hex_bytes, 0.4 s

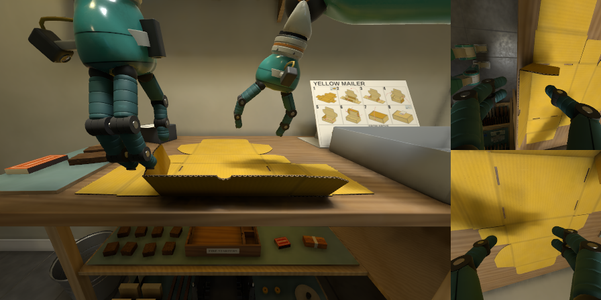R 83 51 371, -24 94 23, -97 -23 -4, 90, tips 0 -57 146, 12 50 147, -12 50 147. L -103 53 205, 5 98 19, -1 -19 98, 63, tips 0 41 145, 12 -39 147, -12 -39 146. Base. Head 0 17. Camera 169, 0 30 96, 100 0 0

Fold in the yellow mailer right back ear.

51C64D6EF4216A1B5E7698008918028007C37FE8007C77FE5767D98607786A57DFB2C8007977F58008617F58008557F5800800800800800
